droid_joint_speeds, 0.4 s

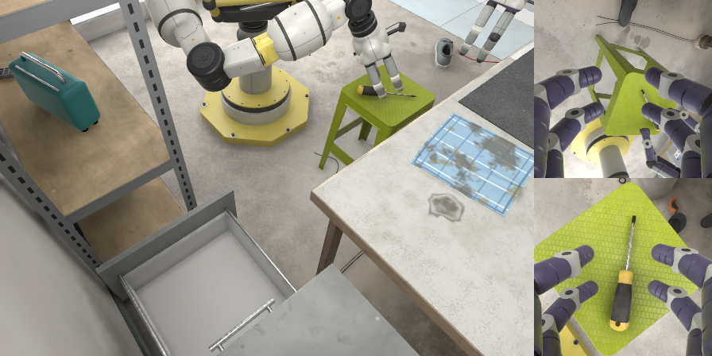R joints 85 -15 -74 90 65 -80 105, 507 430 194, 6 51 -86, 100 -10 1, 80, tips 30 -53 235, 29 53 235, -29 52 234, -29 -53 235. L joints 63 106 -41 112 -63 84 -30, 520 707 302, 18 -28 -94, 72 -61 32, 60, tips 30 43 235, 29 -43 235, -29 -43 235, -29 42 235. Torso joints 189. Camera 1534 -134 1076, -59 7 -80, 13 99 -1

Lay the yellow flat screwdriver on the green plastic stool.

[0.23, 0.02, 0.21, 0.00, 0.21, -0.16, 0.00, 0.61, 0.000, 0.000, 0.000, 0.000, 0.000, 0.000, 0.000, 0.000, 0.000, 0.000, 0.000, 0.000, 0.00, 0.00, 0.00, 0.00, 0.00, 0.00, 0.00, 0.70, 0.000, 0.000, 0.000, 0.000, 0.000, 0.000, 0.000, 0.000, 0.000, 0.000, 0.000, 0.000, -0.002]
